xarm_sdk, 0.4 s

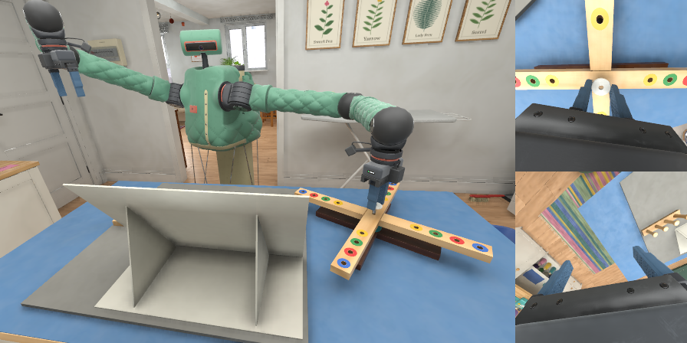R 737 3 396, 0 0 -100, 0 100 0, 110. L 517 938 100, 0 0 -100, -92 40 0, 33. Base. Camera 1135 937 449, -78 -46 -41, -49 87 -4
right.set_servo_cartesian([737.3, 3.0, 395.9, 179.9, 0.1, 180.0])
right.set_gripper_position(850)
left.set_servo_cartesian([516.6, 937.7, 99.9, -179.8, 0.0, -113.7])
left.set_gripper_position(254)
base.move(0.0, 0.0, 0.0)

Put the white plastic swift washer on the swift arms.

right.set_servo_cartesian([737.4, 3.0, 395.9, 179.9, 0.0, 180.0])
left.set_servo_cartesian([517.2, 938.1, 91.6, -179.8, 0.0, -113.7])
left.set_gripper_position(2)
